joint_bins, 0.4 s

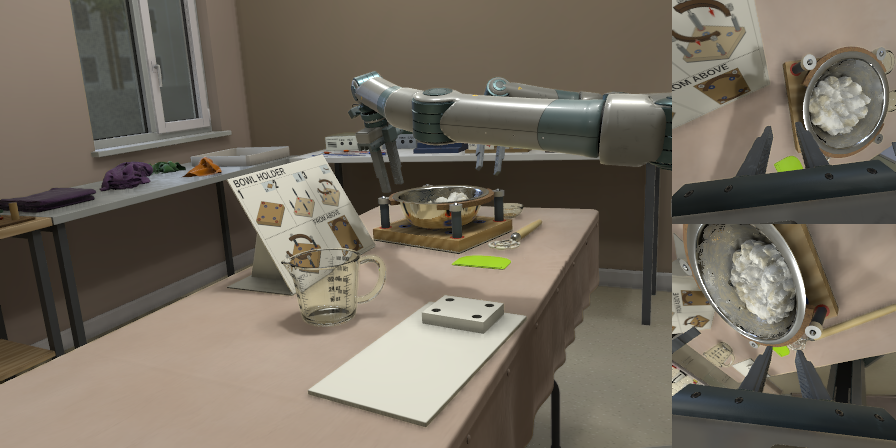R joints 86 38 -72 73 -60 92 -103, 668 -166 189, -21 60 -77, -66 -67 -35, 42. L joints 96 15 -81 46 99 -94 30, 794 109 184, -1 -26 -97, -4 -97 26, 42. Torso joints 576. Base. Camera -212 1343 445, 69 -69 -22, -72 -69 -8

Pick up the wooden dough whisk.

105 148 133 163 148 93 175 85 128 128 128 129 128 128 128 84 128 128 128 128
